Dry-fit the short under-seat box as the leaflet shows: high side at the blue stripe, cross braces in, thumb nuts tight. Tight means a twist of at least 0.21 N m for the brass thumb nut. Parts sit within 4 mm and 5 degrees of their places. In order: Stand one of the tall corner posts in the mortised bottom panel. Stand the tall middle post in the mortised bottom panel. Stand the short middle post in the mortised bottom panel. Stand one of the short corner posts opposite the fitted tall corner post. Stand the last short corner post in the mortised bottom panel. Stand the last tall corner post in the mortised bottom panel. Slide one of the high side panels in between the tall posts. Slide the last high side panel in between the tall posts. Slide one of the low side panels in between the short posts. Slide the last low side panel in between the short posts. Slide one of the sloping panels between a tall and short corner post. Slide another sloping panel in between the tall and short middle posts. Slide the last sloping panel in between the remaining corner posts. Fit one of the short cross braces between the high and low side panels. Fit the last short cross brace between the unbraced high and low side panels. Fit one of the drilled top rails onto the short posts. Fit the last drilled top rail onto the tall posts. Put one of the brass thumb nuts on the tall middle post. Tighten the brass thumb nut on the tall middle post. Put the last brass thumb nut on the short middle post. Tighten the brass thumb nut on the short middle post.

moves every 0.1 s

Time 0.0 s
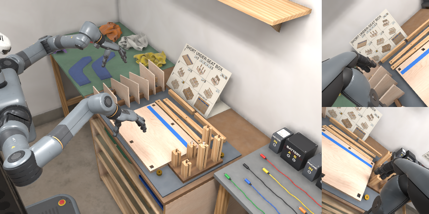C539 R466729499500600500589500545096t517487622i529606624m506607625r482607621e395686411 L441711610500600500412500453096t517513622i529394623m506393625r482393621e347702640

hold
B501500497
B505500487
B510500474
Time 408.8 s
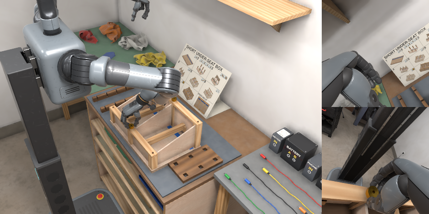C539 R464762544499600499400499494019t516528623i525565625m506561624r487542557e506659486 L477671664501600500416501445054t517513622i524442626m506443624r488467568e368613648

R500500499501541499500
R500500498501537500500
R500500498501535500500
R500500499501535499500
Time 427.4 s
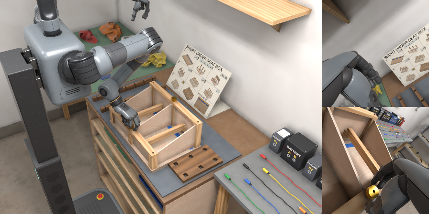C539 R463762544500600500586500449039t517520623i526574625m506574625r487540566e488645540 L477671664501600500416501445054t517513622i524442626m506443624r488467568e368614647

hold
R500500500i499495500m500495500
Rt500504500i499495500m500495500
Rt500503500i499494500m500495500
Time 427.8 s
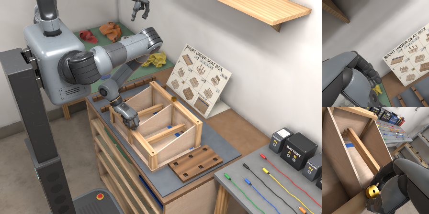C539 R463762544500600500586500449027t517525623i525568625m506568625r487540566e488645540 L477671664501600500416501445054t517513622i524442626m506443624r488467568e368614647

Rt500504500i500499500m500495500
Rt500504500m500495500
Rt500499500m500495500
Rt501500500i500497500m500499500
Rt501507498i499494499m500497498r500500499
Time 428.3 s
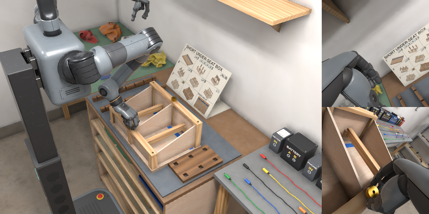C539 R463762544500600500586500449023t517526624i525568625m506564625r487540566e488645540 L477671664501600500416501445054t517513622i524442626m506443624r488467568e368614647

Rt501513497i499491498m500495497r500500497
Rt501511497i499493498
R499500500500508500500t501512497r500500497
R500499500500522500500r500500497
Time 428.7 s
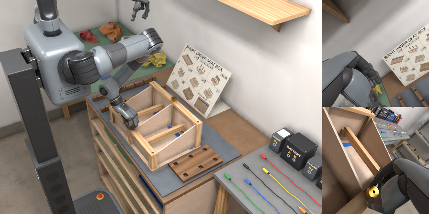C539 R463762544500600500581500441020t517528623i525566625m506563624r487540563e489646539 L477671664501600500416501445054t517513622i524442626m506443624r488467568e368614647

R500499500500536500500i499493498m500495498
R500500501500546500500r500500497
R501500501500550500500t502512497r500500497
R501500501501552500500t502514497i499492498m500494498
